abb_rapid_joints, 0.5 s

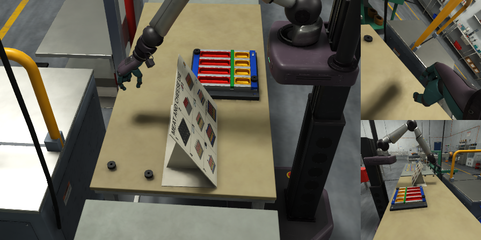R joints 8 62 9 85 -64 -1 42, 661 14 1001, -3 -6 -100, 97 25 -5, 24, tips 15 20 124, 15 74 125, 7 43 74, -10 40 66, -21 39 60. Torso joints 929. Base. Camera 324 1269 2058, 9 -71 -70, -100 -9 -3
MoveAbsJ [8.4,62.5,9.4,85.0,-64.2,-1.1,42.5], vmax, fine, tool0;
g_MoveTo 23.7;
Set_thumb [14.6,19.8,123.9];
Set_index [15.3,73.5,125.5];
Set_middle [6.6,43.5,73.7];
Set_ring [-10.2,40.3,65.9];
Set_little [-21.2,39.0,59.6];
Set_torso [928.9];
Set_base [0.0,0.0,0.0];

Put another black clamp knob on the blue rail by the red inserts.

MoveAbsJ [13.3,74.2,38.2,73.6,-70.0,14.6,14.1], vmax, fine, tool0;
g_MoveTo 23.8;
Set_thumb [14.3,19.4,123.9];
Set_index [15.3,73.4,125.5];
Set_middle [6.6,43.5,73.5];
Set_ring [-10.3,40.4,65.1];
Set_little [-20.9,38.9,59.7];
